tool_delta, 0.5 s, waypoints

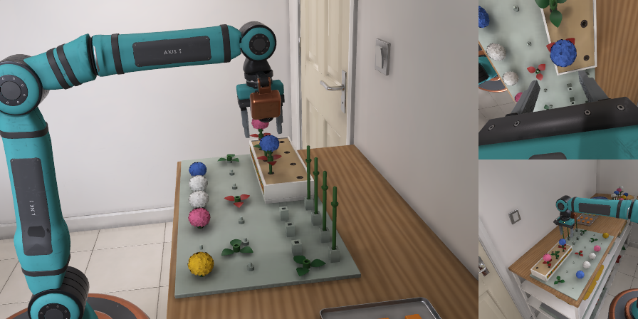R 35 397 1125, 3 100 2, 99 -3 10, 72. Camera 595, -3 39 92, 100 7 0

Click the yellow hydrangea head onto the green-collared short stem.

R322397533502499500500
